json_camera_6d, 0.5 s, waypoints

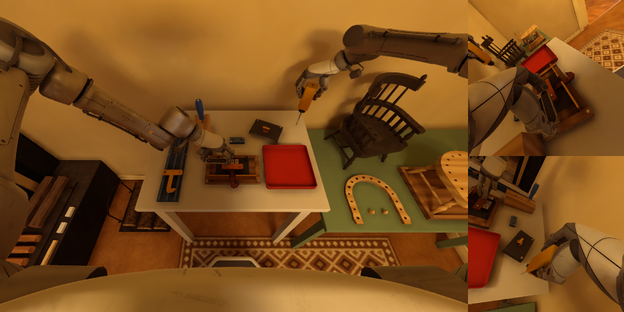R 290 -238 724, 2 54 84, -90 -35 25, 36, tips 14 23 134, 24 75 135, 7 75 135, -11 75 131. L -70 17 733, 2 57 82, -100 1 2, 84, tips 10 -1 133, 26 -101 135, 7 -101 135, -11 -46 61. Base. Head 0 55. Camera 682, 0 -57 -82
{"right": {"position": [0.290, -0.238, 0.724], "rotation": [-0.433, 0.763, -0.481, -0.901, -0.355, 0.248], "gripper": 0.036, "thumb": [0.014, 0.023, 0.134], "index": [0.024, 0.075, 0.135], "middle": [0.007, 0.075, 0.135], "ring": [-0.011, 0.075, 0.131]}, "left": {"position": [-0.070, 0.017, 0.733], "rotation": [-0.005, 0.823, -0.568, -1.000, 0.007, 0.020], "gripper": 0.084, "thumb": [0.010, -0.001, 0.133], "index": [0.026, -0.101, 0.135], "middle": [0.007, -0.101, 0.135], "ring": [-0.011, -0.046, 0.061]}, "base": [0.000, 0.000, 0.000], "head": [0.000, 0.959]}

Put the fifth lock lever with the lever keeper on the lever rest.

{"right": {"position": [0.289, -0.239, 0.722], "rotation": [-0.433, 0.763, -0.480, -0.901, -0.355, 0.248], "gripper": 0.021, "thumb": [0.018, 0.063, 0.119], "index": [0.022, 0.053, 0.128], "middle": [0.007, 0.063, 0.131], "ring": [-0.011, 0.070, 0.130]}, "left": {"position": [-0.241, -0.004, 0.762], "rotation": [-0.006, 0.822, -0.570, -1.000, 0.005, 0.018], "gripper": 0.069, "thumb": [0.010, -0.010, 0.135], "index": [0.025, -0.097, 0.136], "middle": [0.007, -0.097, 0.135], "ring": [-0.011, -0.045, 0.061]}, "base": [0.000, 0.000, 0.000], "head": [0.000, 0.958]}
